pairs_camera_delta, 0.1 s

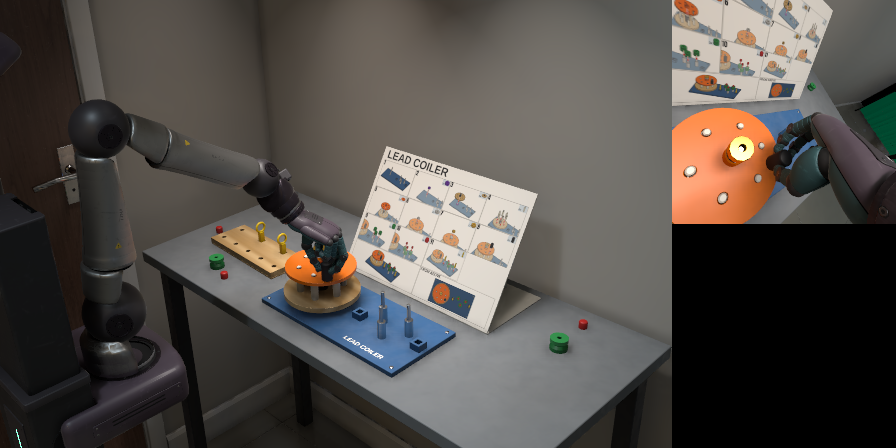R -21 87 1663, 7 90 43, 99 -2 -13, 12, tips 13 33 122, 25 60 124, 3 60 124, -11 43 56, -22 41 51. Base. Camera 1733, -5 -90 -44

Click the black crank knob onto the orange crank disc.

position x=-1 y=+6 z=+2 rotation rx=-0.3 ry=-0.2 rz=+0.7 grip=-12 thumb thumb_x=+6 thumb_y=+30 thumb_z=-13 index index_x=-4 index_y=-14 index_z=-6 middle middle_x=+2 middle_y=-17 middle_z=-8 ring ring_x=+0 ring_y=+0 ring_z=+0 little little_x=+1 little_y=+0 little_z=+0
